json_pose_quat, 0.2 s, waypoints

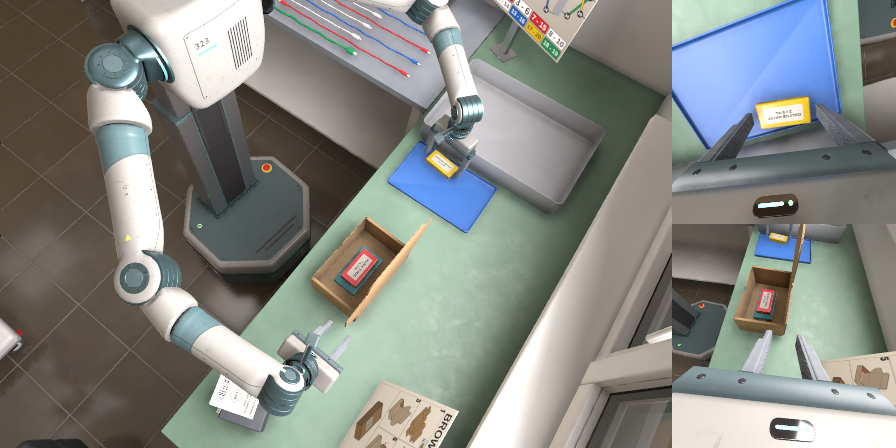R 742 -268 1031, -6 68 -73, 100 7 -1, 45. L 604 404 854, 0 0 -100, -100 5 0, 116. Base. Camera 851 -450 2123, -25 32 -91, 74 67 4
{"right": {"position": [0.742, -0.268, 1.031], "rotation": [0.271, -0.636, -0.680, -0.244], "gripper": 0.045}, "left": {"position": [0.604, 0.404, 0.854], "rotation": [0.002, 0.689, -0.724, 0.001], "gripper": 0.116}, "base": [0.000, 0.000, 0.000]}

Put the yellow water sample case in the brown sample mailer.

{"left": {"position": [0.605, 0.404, 0.840], "rotation": [0.000, 0.689, -0.725, -0.001], "gripper": 0.115}}
